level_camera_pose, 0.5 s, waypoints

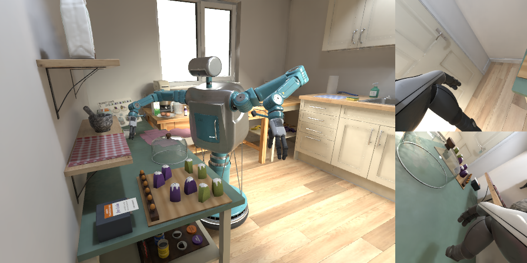R -479 443 1352, -25 96 -10, 27 -3 -96, 61, tips 15 9 124, 24 84 126, 7 84 126. L 326 346 803, 0 100 0, -4 0 100, 96, tips 15 12 123, 21 -106 124, 4 -106 125. Base. Camera 556, -1 30 95, 100 2 0
R380611588475596490527497404061t500500500i500500500m500500500 L581586451500600500496500600096t500500500i500500500m500500500 B500500500

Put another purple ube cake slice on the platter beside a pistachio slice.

R404609547490600498503498400061
